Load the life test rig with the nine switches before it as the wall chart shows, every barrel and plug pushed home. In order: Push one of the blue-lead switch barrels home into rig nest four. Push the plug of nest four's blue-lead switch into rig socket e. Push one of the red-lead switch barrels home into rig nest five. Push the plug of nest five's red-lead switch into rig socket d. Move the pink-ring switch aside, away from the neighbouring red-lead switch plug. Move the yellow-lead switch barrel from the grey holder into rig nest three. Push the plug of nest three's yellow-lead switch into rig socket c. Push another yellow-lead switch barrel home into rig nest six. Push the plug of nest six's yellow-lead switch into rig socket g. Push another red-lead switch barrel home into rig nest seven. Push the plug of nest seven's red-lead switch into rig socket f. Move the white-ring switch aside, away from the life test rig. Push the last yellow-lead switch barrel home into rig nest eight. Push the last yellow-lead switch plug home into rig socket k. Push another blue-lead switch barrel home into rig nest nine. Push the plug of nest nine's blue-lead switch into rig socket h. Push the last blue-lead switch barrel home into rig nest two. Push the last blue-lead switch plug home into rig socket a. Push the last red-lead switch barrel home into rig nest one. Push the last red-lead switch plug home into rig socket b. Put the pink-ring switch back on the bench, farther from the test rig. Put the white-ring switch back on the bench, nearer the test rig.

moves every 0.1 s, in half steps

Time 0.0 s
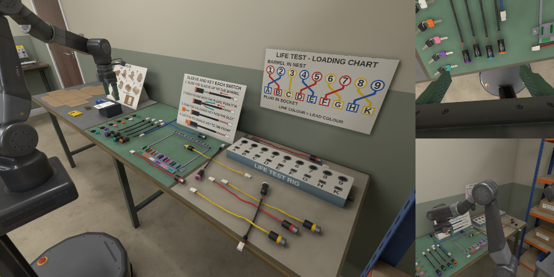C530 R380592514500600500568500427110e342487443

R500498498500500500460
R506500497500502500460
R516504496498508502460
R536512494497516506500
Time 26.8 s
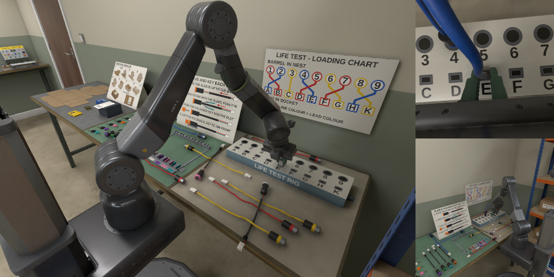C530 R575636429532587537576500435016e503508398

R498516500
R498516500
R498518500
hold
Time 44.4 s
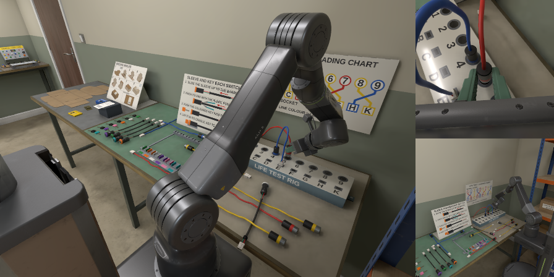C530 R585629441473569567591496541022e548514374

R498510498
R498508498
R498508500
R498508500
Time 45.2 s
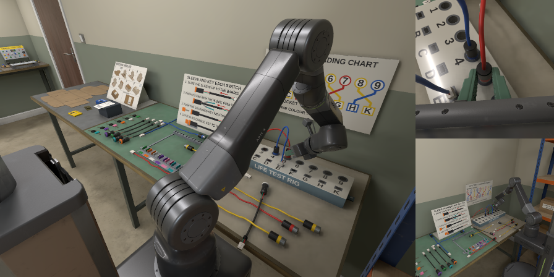C530 R585633441472569567591496541022e551517375

R498514500
R498512500
R498516500
R498518500
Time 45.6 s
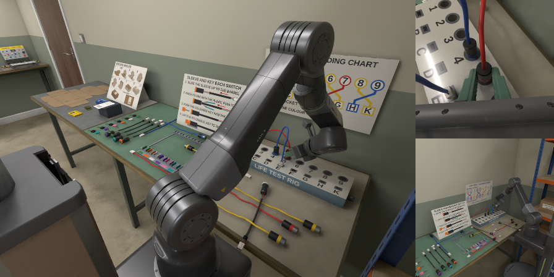C530 R585634441472568568591496542022e552518376

hold
R498508500
hold
hold
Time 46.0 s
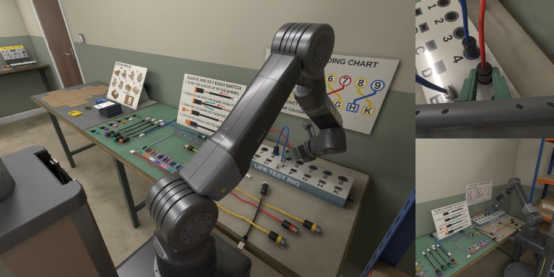C530 R585635441472568568591496541022e552519376

hold
R498504500
R498500500498500498510
R498498500
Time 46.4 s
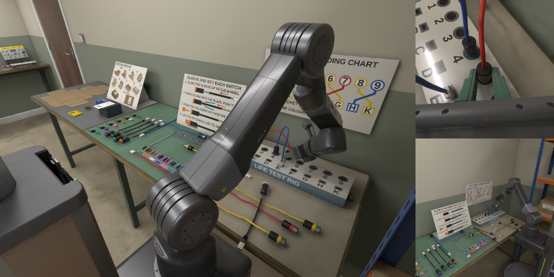C530 R585635441472569567591496542022e552519376

hold
hold
hold
hold
R501490492
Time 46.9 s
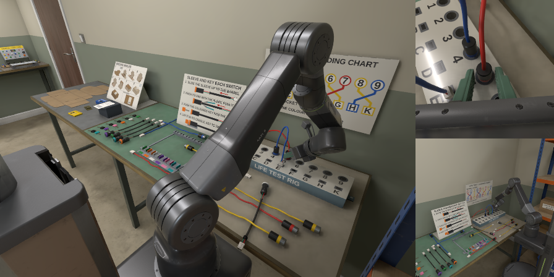C530 R585635441472569567591496541032e552518376

R504478485
R510458477500504500500
R513442468498508498500
R521422455492522497500
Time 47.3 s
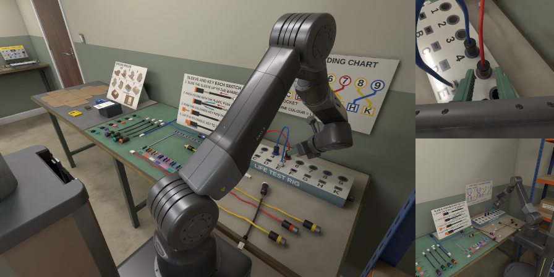C530 R588627436475569567592496539032e549513371

R529410449483540496500
R536412444477554496500
R538422446475562497500
R537436450474564499500
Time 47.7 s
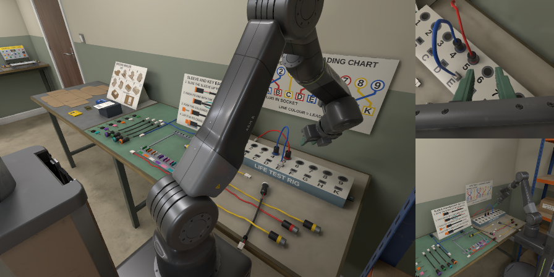C530 R595609424500579561600497504032e533498361

R533448454476560503500
R534456456476556505500
R536456456475556507500
R539456454473558511500
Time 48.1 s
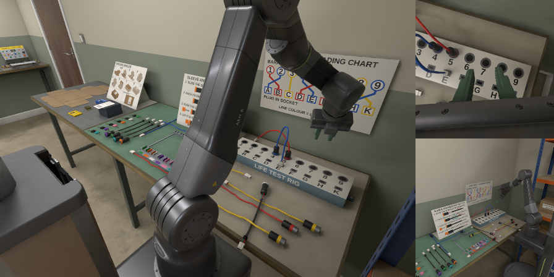C530 R603599415519589541593497462032e523492358

R543458449473560515500
R543464451474554519500
R540472458476542519500
R529484471484526516500
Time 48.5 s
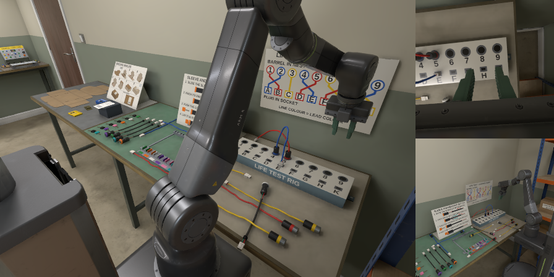C530 R612591405519597516572498431032e526494359

R516492482491512511500
R505498491494504505500
hold
hold
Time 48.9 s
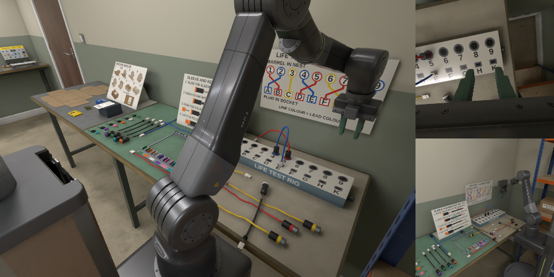C530 R614590403515598511568498427032e529496360

hold
B500501500
B500506500
B500516500
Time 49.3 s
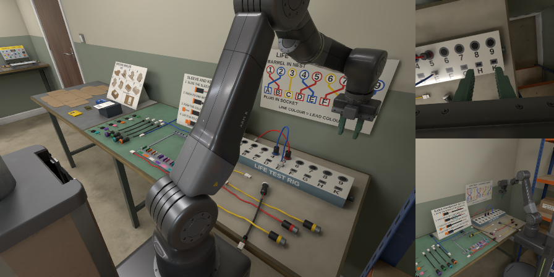C530 R613591403514598511568498427032e528496361

B500528500
B500539500
B500548500
B500555500
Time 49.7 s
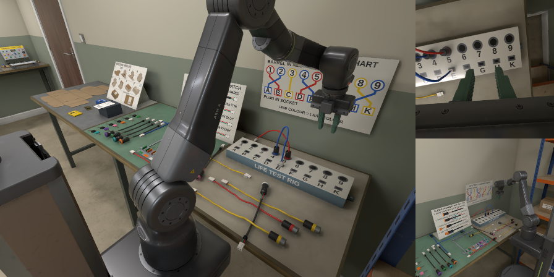C530 R600590415515598511568498427032e516495371

B500561500
B500565500
B500567500
B500566500
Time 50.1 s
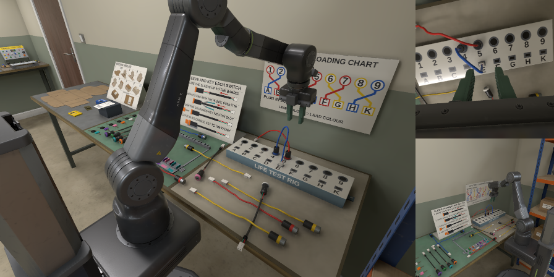C530 R578590433515598511568498427032e495496389

R498498498 B500563500
B500558501
B500552501
B500544500
